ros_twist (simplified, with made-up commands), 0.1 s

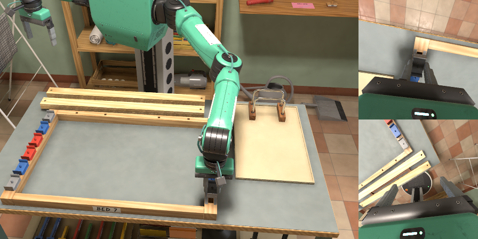R 487 -120 321, 0 0 -100, 0 -100 0, 110. L 669 680 84, -1 -1 -100, 39 -92 0, 29. Base. Camera 1377 935 1012, -67 -35 -65, -46 89 0

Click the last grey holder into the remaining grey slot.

right_twist: {linear: {x: 0.000, y: 0.000, z: 0.000}, angular: {x: 0.00, y: 0.00, z: 0.00}}
right_gripper: {position: 0.110}
left_twist: {linear: {x: 0.002, y: -0.001, z: -0.038}, angular: {x: 0.00, y: 0.00, z: 0.00}}
left_gripper: {position: 0.000}
cmd_vel: {linear: {x: 0.000, y: 0.000}, angular: {z: 0.00}}
